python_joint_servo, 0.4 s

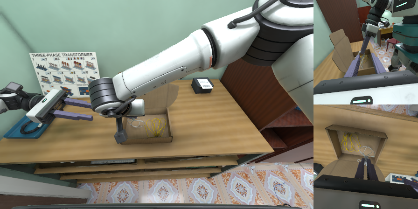R joints 113 -9 -109 98 -98 72 -73, 430 107 156, 47 1 -88, -4 100 -1, 10. L joints 71 79 -87 90 -15 76 -105, 408 256 209, -1 -97 -26, -100 2 -2, 44. Torso joints 403. Base. Head 0 47. Camera 150 1 532, 68 0 -73, 0 -100 0
right.servo_j([1.967, -0.154, -1.896, 1.710, -1.715, 1.263, -1.282])
right.gripper.move(0.010)
left.servo_j([1.235, 1.375, -1.526, 1.565, -0.269, 1.326, -1.826])
left.gripper.move(0.044)
torso.move(0.403)
base.move(0.000, 0.000, 0.000)
head.move(0.001, 0.822)

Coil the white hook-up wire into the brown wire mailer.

right.servo_j([1.787, -0.278, -2.048, 1.810, -2.157, 1.392, -0.917])
right.gripper.move(0.005)
left.servo_j([1.472, 1.358, -1.467, 1.448, -0.784, 1.531, -1.580])
head.move(0.002, 0.819)
